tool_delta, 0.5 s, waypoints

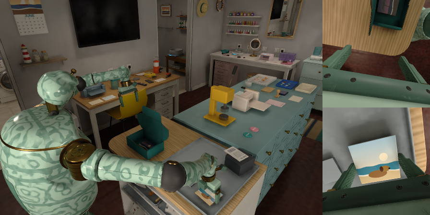R 208 817 701, 11 99 9, 60 0 -80, 94. L -232 582 1274, 13 98 -12, -75 1 -66, 110. Base. Camera 844, -1 44 90, 100 3 0

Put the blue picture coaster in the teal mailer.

R510461418500500500494 L500500500500500500500
